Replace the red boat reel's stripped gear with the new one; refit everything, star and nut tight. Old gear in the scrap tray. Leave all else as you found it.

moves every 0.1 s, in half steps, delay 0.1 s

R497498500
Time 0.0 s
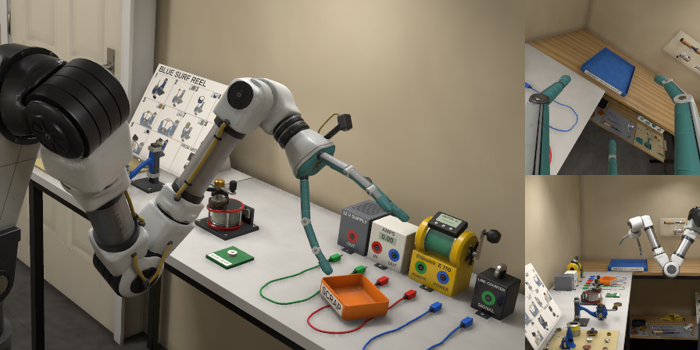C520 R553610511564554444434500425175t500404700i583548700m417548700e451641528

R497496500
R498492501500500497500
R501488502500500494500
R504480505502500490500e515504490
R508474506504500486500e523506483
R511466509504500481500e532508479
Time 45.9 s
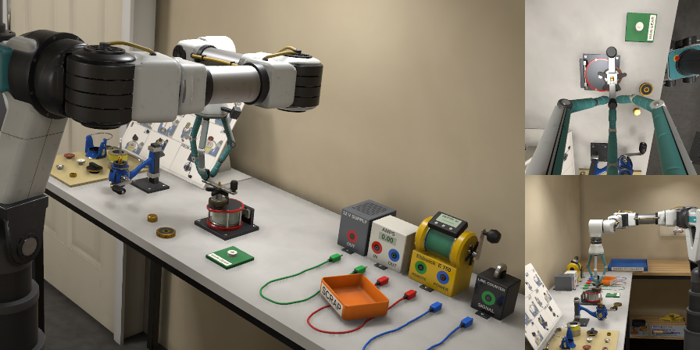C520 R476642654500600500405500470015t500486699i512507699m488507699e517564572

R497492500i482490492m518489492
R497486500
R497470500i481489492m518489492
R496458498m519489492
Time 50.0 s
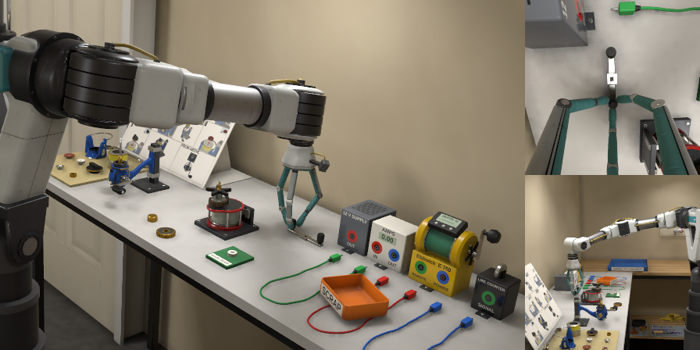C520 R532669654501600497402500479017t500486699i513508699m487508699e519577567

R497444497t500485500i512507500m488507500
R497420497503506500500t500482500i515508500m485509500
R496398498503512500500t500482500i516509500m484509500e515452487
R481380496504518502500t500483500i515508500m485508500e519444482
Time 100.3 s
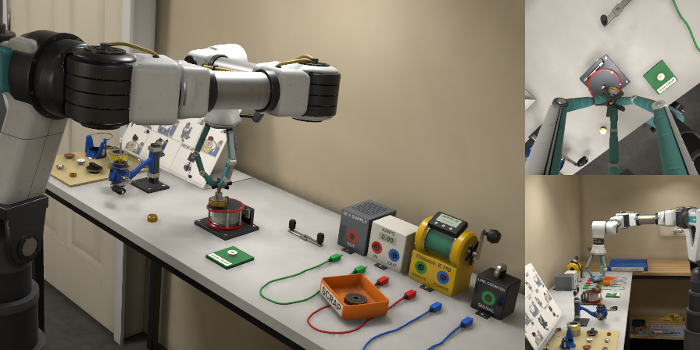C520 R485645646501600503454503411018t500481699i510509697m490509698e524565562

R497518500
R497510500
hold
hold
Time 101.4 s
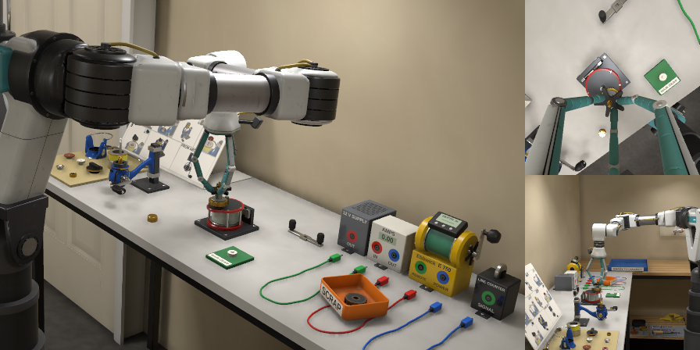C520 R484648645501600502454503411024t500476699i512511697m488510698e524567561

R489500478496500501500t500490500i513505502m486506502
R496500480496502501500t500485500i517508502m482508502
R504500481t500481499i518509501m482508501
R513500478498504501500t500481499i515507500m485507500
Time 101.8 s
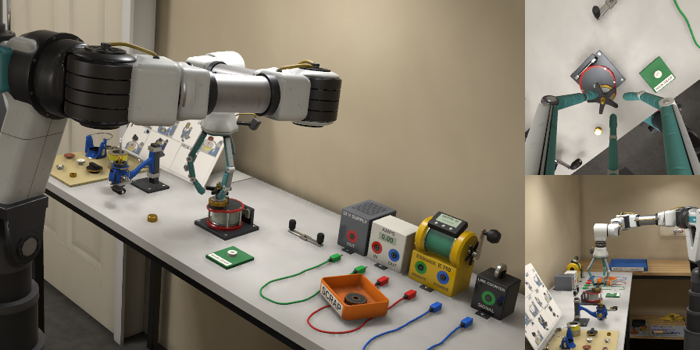C520 R483649642500600500454500411058t500460700i528517699m472518700e525568560

R512498471500506500500t500486499
R503498461500508500500t500498500
R494498453500510500500t500505500
R477498454500510500500t500508501e514496473
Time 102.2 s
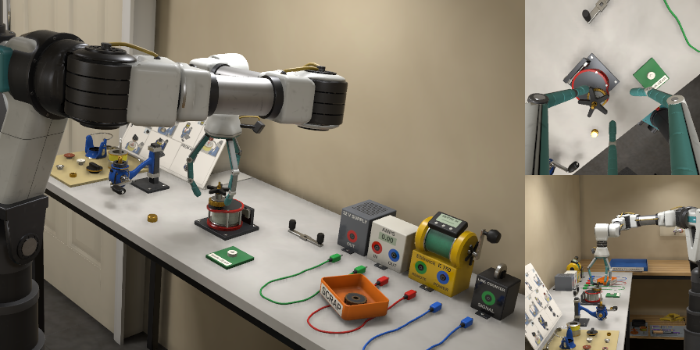C520 R485649637500600500451500413086t500444699i539523699m460523699e527568556

R459498461500510500500t500508501
R445498478500510500500t500507501
R438498498498510501500t500506500
R442498521498510501500t500505500
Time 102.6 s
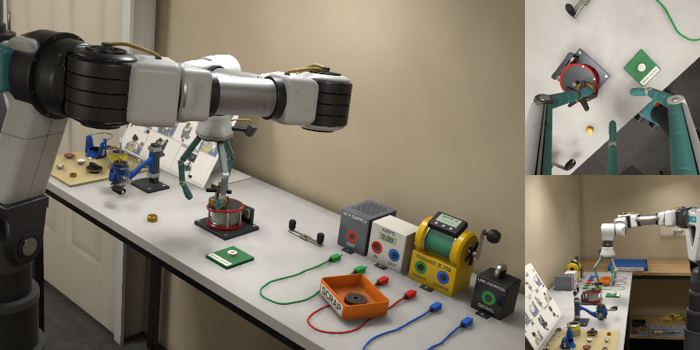C520 R479649631500600501445501416081t500451700i539523699m460523699e528567553

R453498537500510500500
R472498550500510500500
R492498556500510500500t500498500
R514498551500510500500t500497500
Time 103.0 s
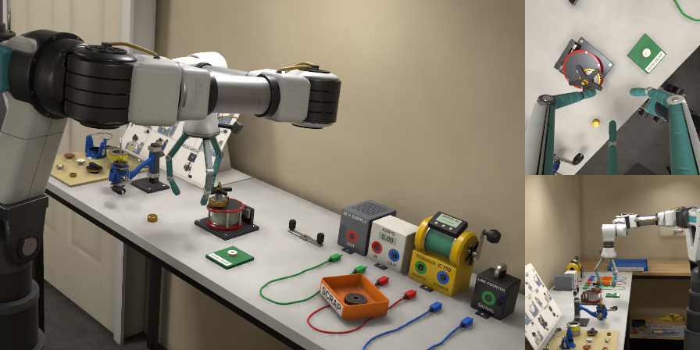C520 R473649637500600500440500420077t500457700i539523699m460523699e524568561

R532498541500510500500t500495500
R544498521502510499500t500494500
R548498501502512499500t500495500
R543498479502512499500t500496500
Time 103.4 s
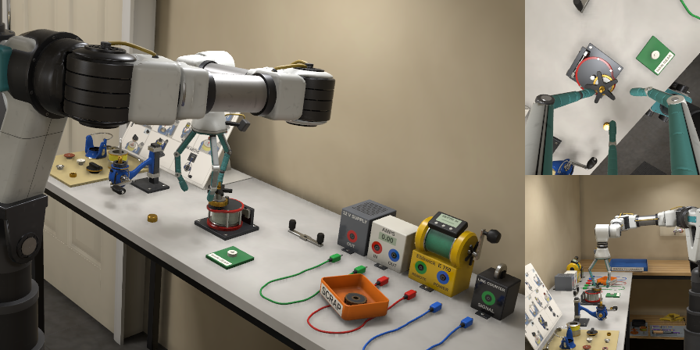C520 R478649643500600500436500423079t500453699i539523699m460523699e522569564

R533496464500512500500e526492457
R512498453500510500500
R493498448499510498500
R470498455499510498500t500501500
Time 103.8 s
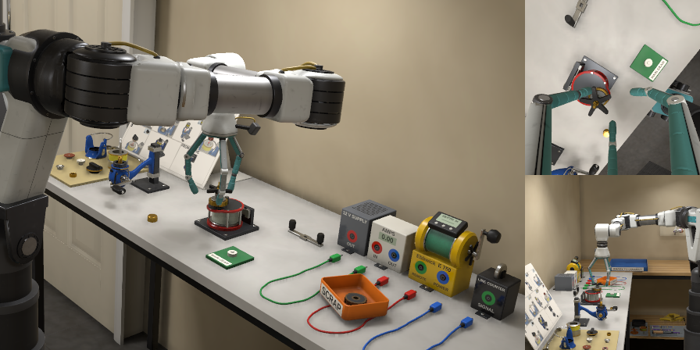C520 R483649638500600500431500427082t500449699i539523699m460523699e526568558

R454498468499510498500t500502500
R444498487500510500500t500503500
R440498506500510500500t500504500
R445498528500510500500t500505500
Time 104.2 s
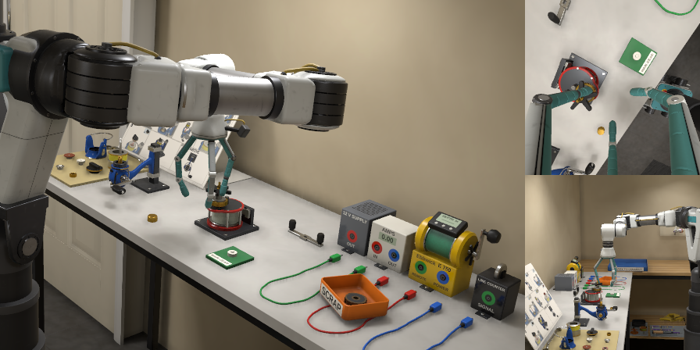C520 R477649633500600500427500432082t500449700i539523699m460523699e527568556

R457498545500510500500
R477498556500510500500
R499498558500510500500
R523498549500510500500t500498500
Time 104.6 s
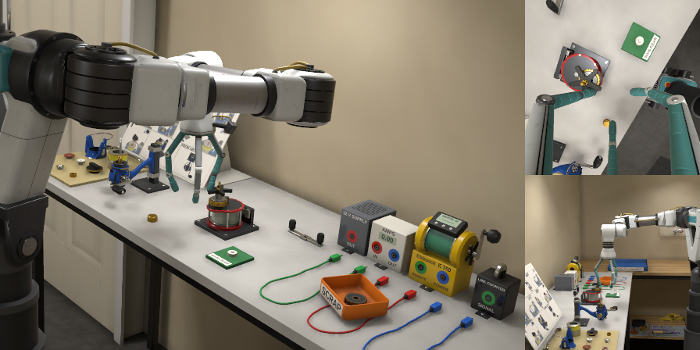C520 R471649640501600500423500436078t500455699i539523699m460523699e522569564

R540500535501510502500t500497500
R549500514501510502500t500495500
R549500493500510500500
R539498472500510500500t500496500e524494464
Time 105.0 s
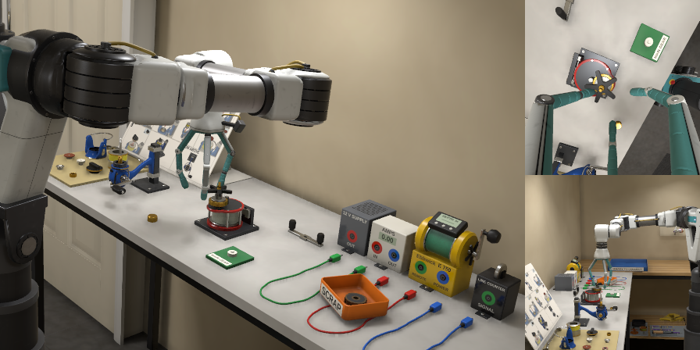C520 R477649645500600500419500441079t500453699i539523699m460523699e521569565

R526496457500512500500
R504496449500512500500
R484498450500512500500
R464498460499510498500
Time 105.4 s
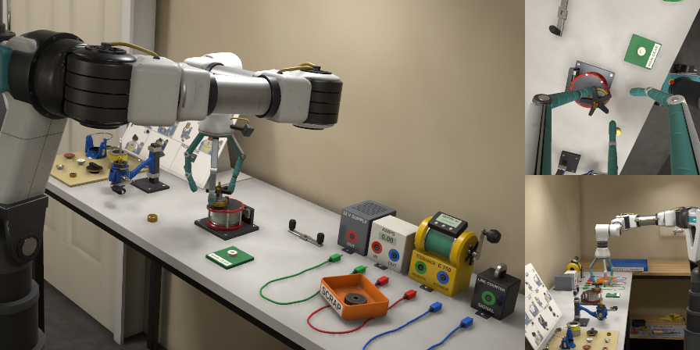C520 R481649639500600500416500446082t500449699i539523699m460523699e525568559

R448498476499510498500t500502500
R442498497500510500500
R442498518500510500500t500504500
R453498537500510500500t500505500
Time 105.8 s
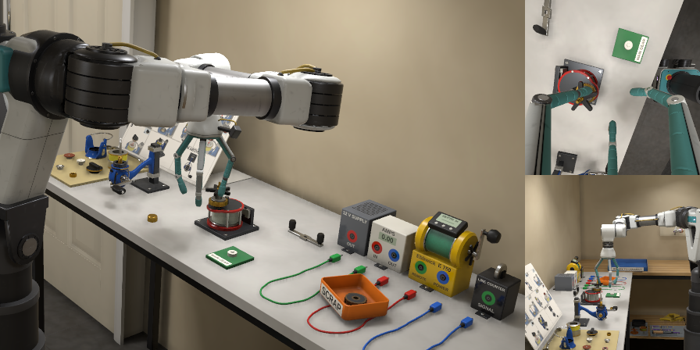C520 R474649635500600500413500451082t500449699i539523699m460523699e525569559

R469498553500510500500
R489498559500510500500
R511498556500510500500t500499501
R531498542500510500500
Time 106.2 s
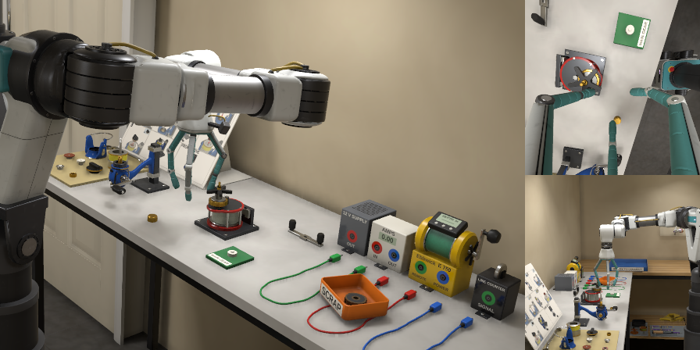C520 R469649643500600500410500456078t500455699i539523699m460523699e520570567

R545500528500510500500t500497500e503494495
R546500508500510500500t500496500
R540500495502508499500t500495500
R530498485502506499500
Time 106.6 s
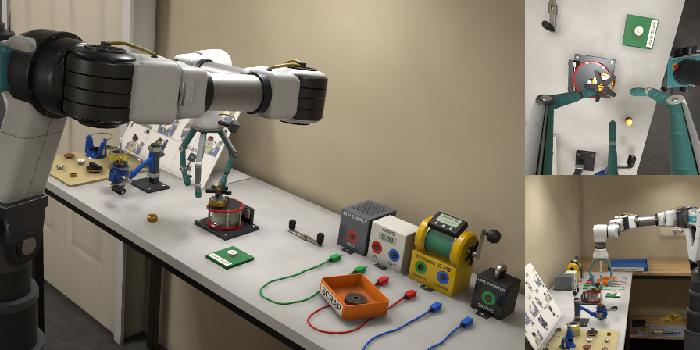C520 R476649648500600499408500462079t500454700i539523699m460523699e519569568

R523498481500506500500t500495500
R519498482500506500500
R514498483t500493500
Rt500492500
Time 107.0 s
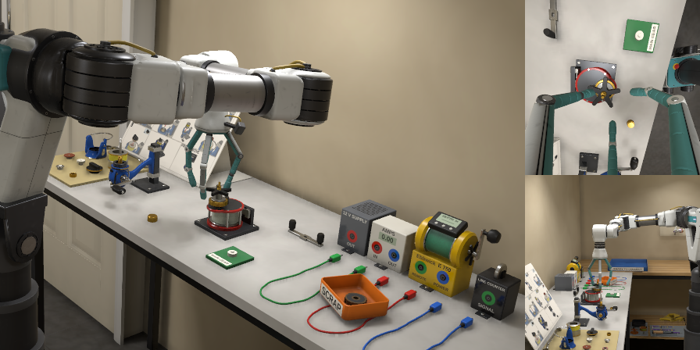C520 R479649646499600500407499463078t500456699i539523699m460523699e522569565

hold
Rt500491500
Rt500491500
Rt500490500
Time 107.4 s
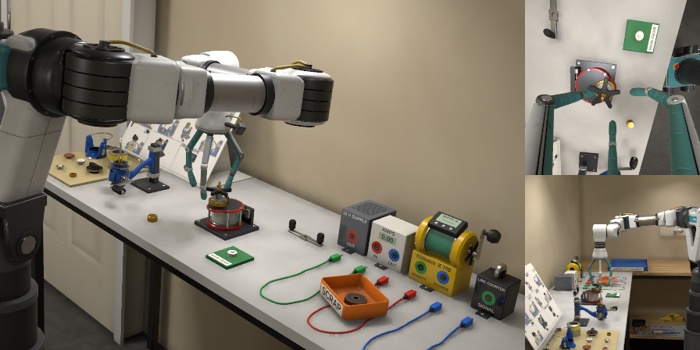C520 R479649646499600501407499463078t500455699i539523699m460523699e522569564

hold
R509496495t500504500i495497500m505497500
R506492510t500511500i490495500m510494500
R504480515t500512500i490494500m510494500
R499464511t500505499i494496499m506496499
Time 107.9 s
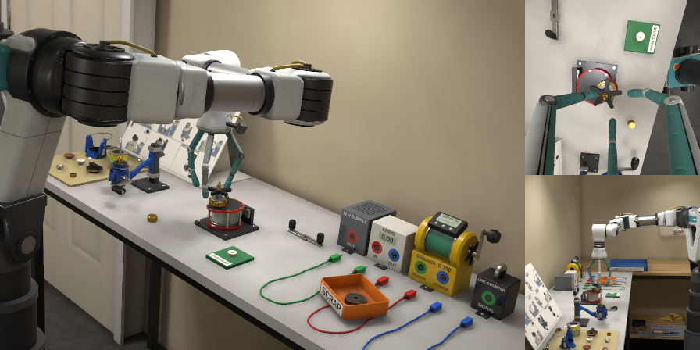C520 R480649647499600500407499463063t500462700i533519699m467519699e522569564

R513450510499506498500t500519496i478487494m522487494
R545446509500508500500t500533490i461477485m539477485
R584454513500508500500t500534489i460477483m540477483
R621470513500508500500t500483505i520512507m481511507
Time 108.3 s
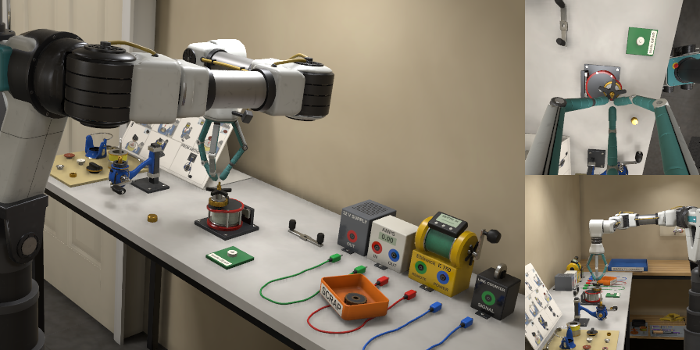C520 R484642649500600500406500467000t500491692i504500691m496501691e522566565

R642486513m476516509e516488479
R653496517500506497500e511492483
R653510517e507502489
R646530515502506499500e502514496
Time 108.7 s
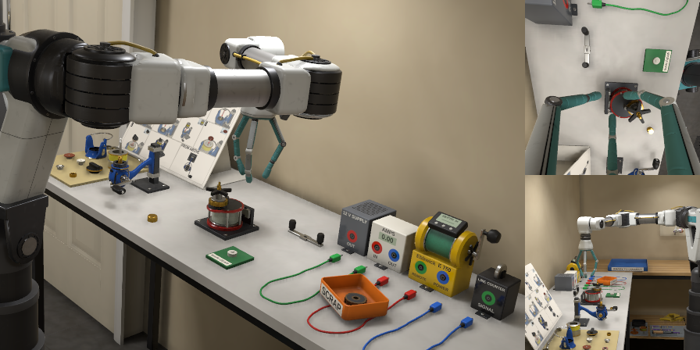C520 R507639651499600500405499470050t500468700i528516700m473515700e524564561

R628560512502506499500e495530504
R601592508502506499500e491542511
R569608504500504497500
R538608502500504497500
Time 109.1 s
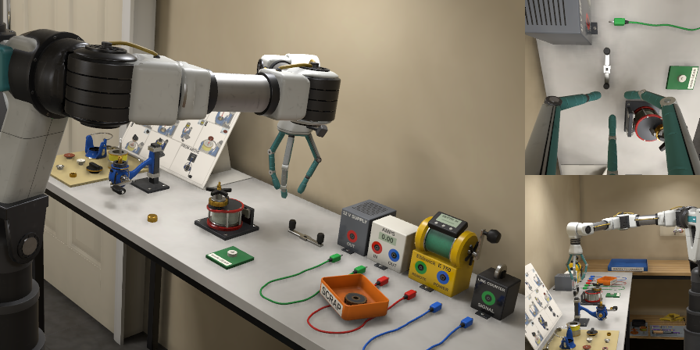C520 R528650654499600500404499473052t500468700i528516700m472516700e524567561

R516584500
R503550497
R499520498
hold
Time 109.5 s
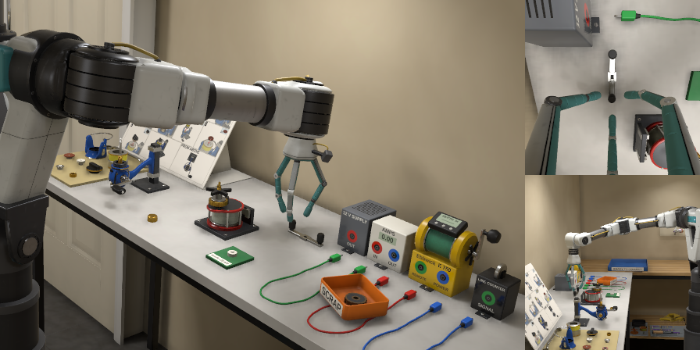C520 R532663654500600499403500474052t500468700i528516700m472516700e522575563

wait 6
R497496500
hold
hold
R497512500500504500500t500506500i495497500m505497500
R497528500500506500500t500512500i490494500m510495500
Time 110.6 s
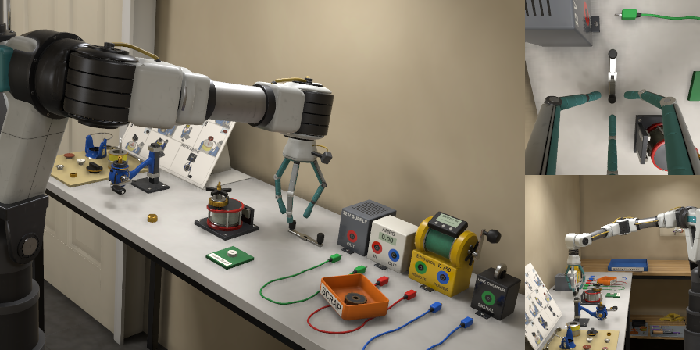C520 R532664654500600500403500474052t500468700i528516700m472516700e522575563

R497536500500506500500t500512500i489494500m511494500
R497530500t500512500i489494500m511494500
Rt500503499i497498499m503498499
Rt500510497i489493496m511493496
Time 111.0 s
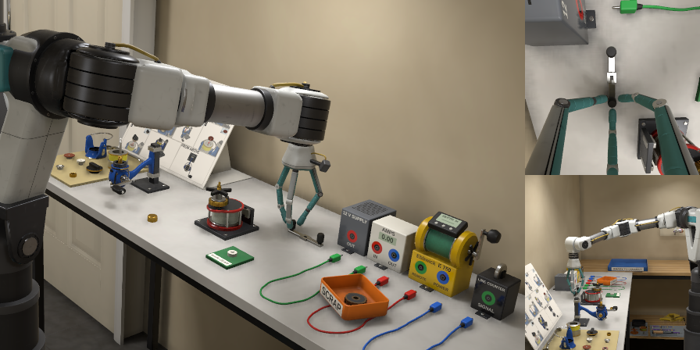C520 R532669654500600500403500477021t500484700i515509700m486508700e521578564

Rt500504500i496498500m503498500
Rt500502501i498499501
Rt500504499i494496498m506497498
Rt500512495i483490492m517490492
R497496500t500519491i475485487m525486487
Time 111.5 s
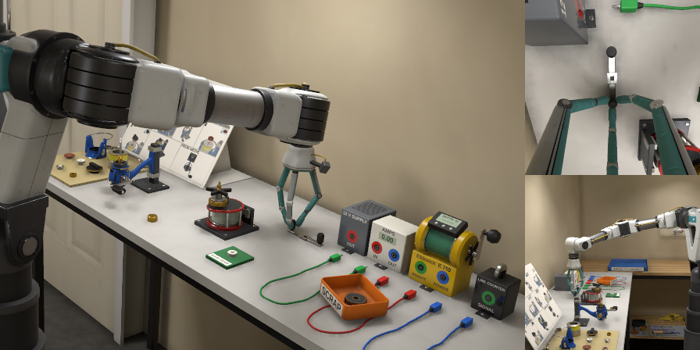C520 R532670654500600500403500477014t500487699i512507699m489506699e521578564

R497488500t500518492m524487488
R497472500
R499456498
R499436498
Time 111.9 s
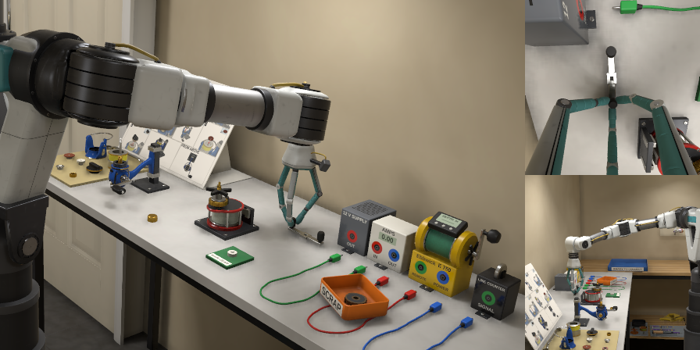C520 R532668654500600500403500477011t500488697i511507698m490506698e521578564

R497424497e509464495
R496440498e506468498
R497462500
R496486498
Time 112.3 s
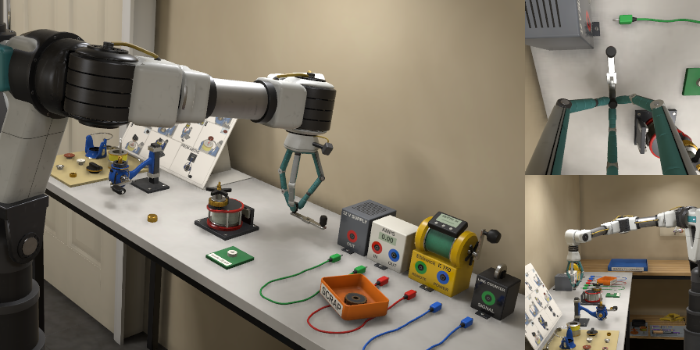C520 R532658654500600500403500477011t500488697i511507698m490506698e523572563

hold
hold
R466470497509500495500
R435442497519502492500
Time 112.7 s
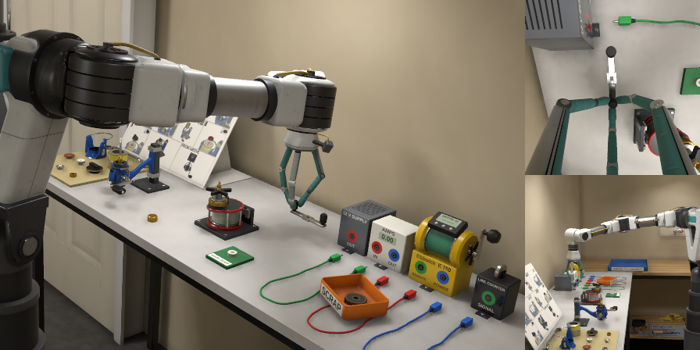C520 R532657654500600500403500477011t500488697i511507698m490506698e523571563

R405416494527502488500
R389406492531500487500
R376406495527500488500
R367414497519500492500t500516494m524489489
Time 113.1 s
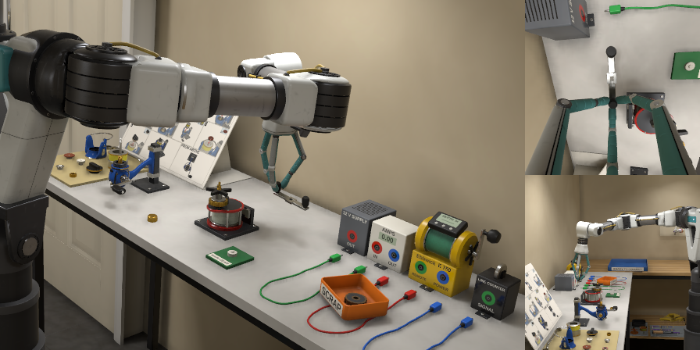C520 R518644654507599515403510479011t500488697i511507698m490505698e528568554

R359430501504500499500e488472526
R358448505490502503500
R365470507477502509500
R374488509468502512500
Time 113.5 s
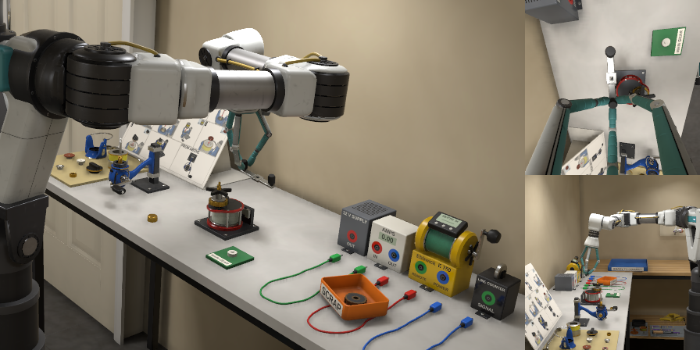C520 R496634655508598517403512480011t500488697i511506698m490506698e527563557

R394506508466500513500
R415518504469500510500
R444522502480500507500
R470520499
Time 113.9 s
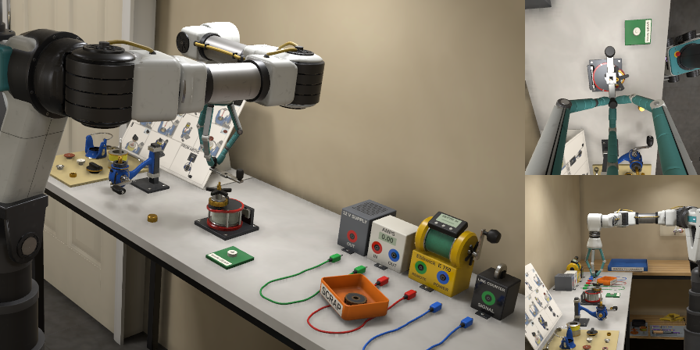C520 R479635655502600499402502479011t500488697i511506698m490506698e517562571

R489512499497500503500
Ri475486487
hold
hold
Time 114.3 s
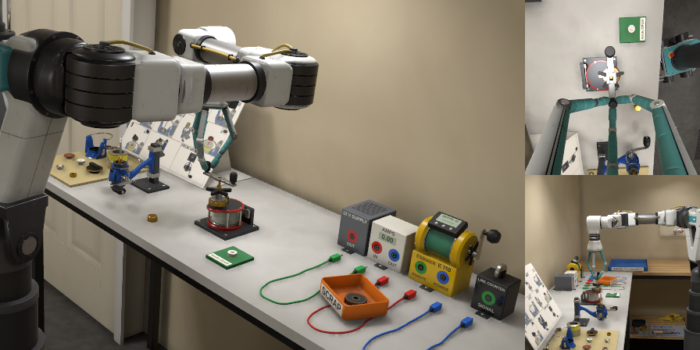C520 R476637655501600496402500479011t500488697i511506698m490506698e515564574

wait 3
R499500498
R500502500500502500500
R500506500
R498508501
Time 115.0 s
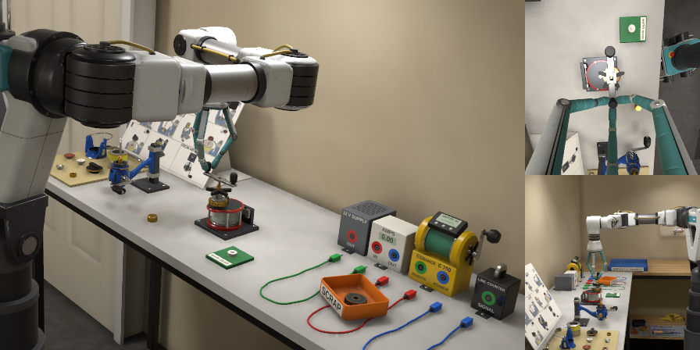C520 R477638655500600497402500479011t500488697i511506698m490506698e515564574

R497510500
R496512498
R496512498
R497512500
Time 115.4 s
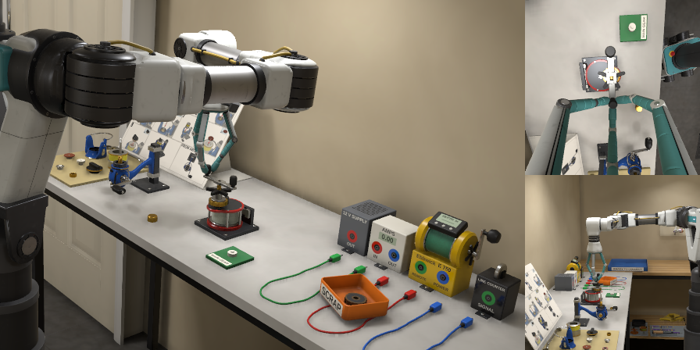C520 R477640655500600497402499480011t500488697i511506698m490506698e515565574

R497512500
R497510500
hold
R497502500
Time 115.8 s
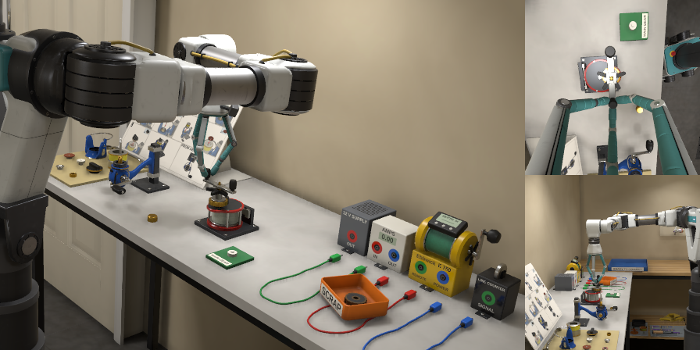C520 R477642655500600496402499480011t500488697i511506698m490506698e515567574

hold
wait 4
R499498498
hold
hold
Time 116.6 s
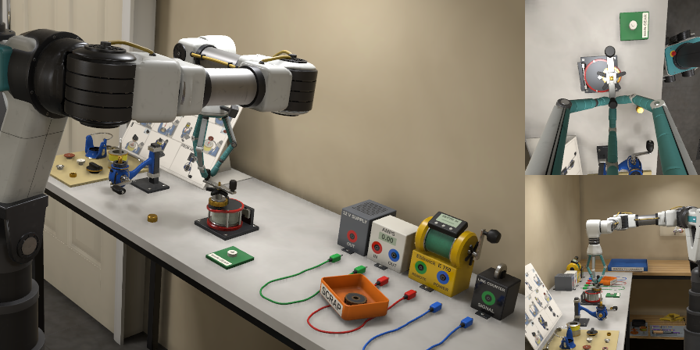C520 R477642655500600496402500480011t500488697i511506698m490506698e515567574

Rt500508497i487492494m512494495
Rt500499500i500500501m501500500
R497496500i501500500m499500500
R497494500t500499500i501501500m499501500e498492504
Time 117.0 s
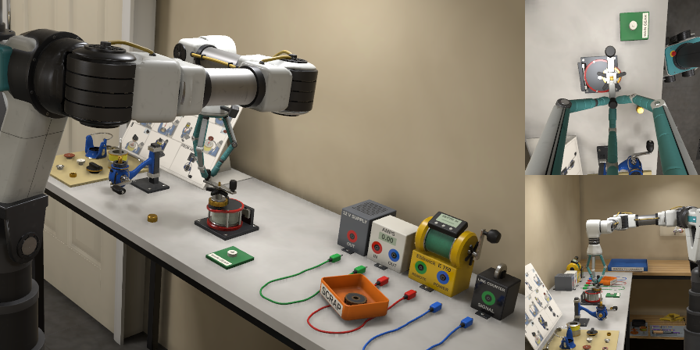C520 R477642655500600497402500480013t500487698i512507698m489506698e515567574

R497486500t500498500i501501500m499501500
R493474498502498499500t500498500i502501500m498501500
R473454496502486499500t500490500i508504500m491505500
R445440494500470500500t500485501i513507500m486508501
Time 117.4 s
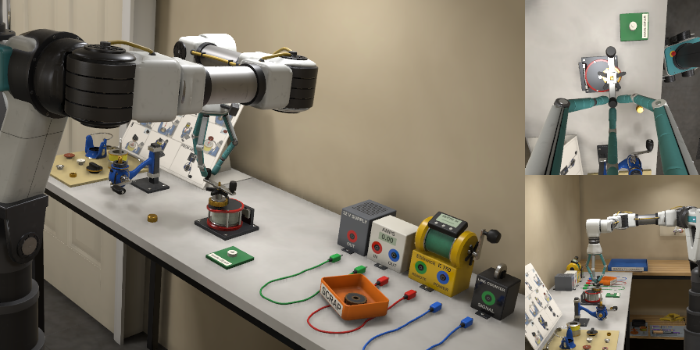C520 R477641655500600497402500480018t500485698i514508699m487508698e515565574

R407450492501446502500t500481502i516509501m483510501
R379472490503428503500t500485501i513508501m487508501
R366512487503416503500m492504500e463508539
R373546487504416502500t500497500
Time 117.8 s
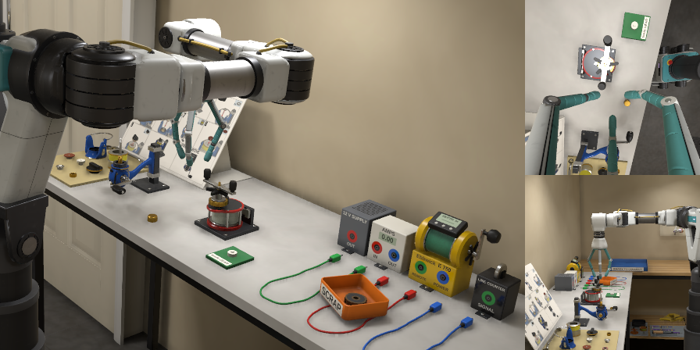C520 R465633654501600498410500456059t500464699i531518700m470518699e512562577

R400582490503426500500
R428606493501438502500
R459622495501452502500
R479628497501464502500
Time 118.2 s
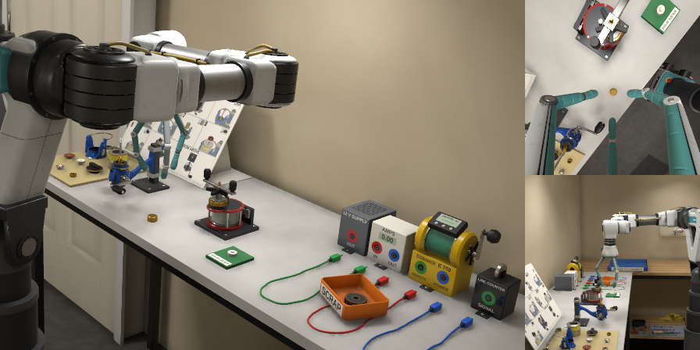C520 R447644653501600499437500422065t500461699i534520700m466519699e506568583

R490618498501474502500e489560496
R495598497501482502500
R496562498502488499500
hold
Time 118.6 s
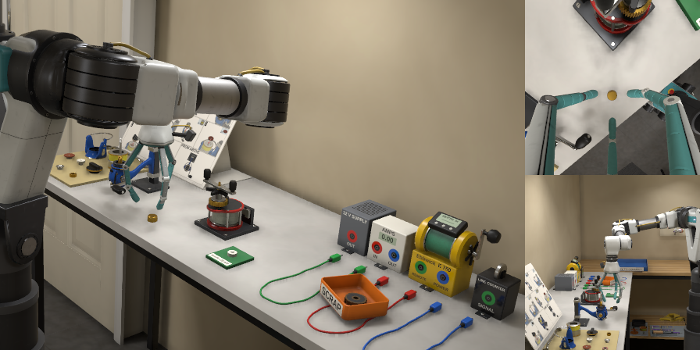C520 R445664653500600499452499412065t500461699i534520700m466519699e503578583

hold
hold
hold
hold
